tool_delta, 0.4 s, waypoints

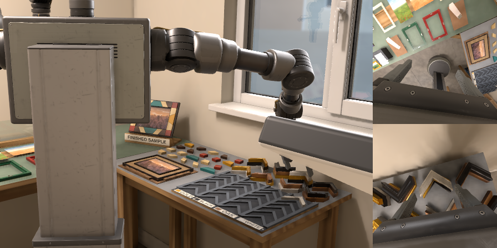R 445 561 1597, 36 88 30, 64 0 -77, 95. L -550 121 1696, 0 100 0, 100 0 8, 110. Base. Camera 619, 0 23 97, 100 -2 0

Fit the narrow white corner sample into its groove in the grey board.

R504500517500500500500 L501500501 B500500500
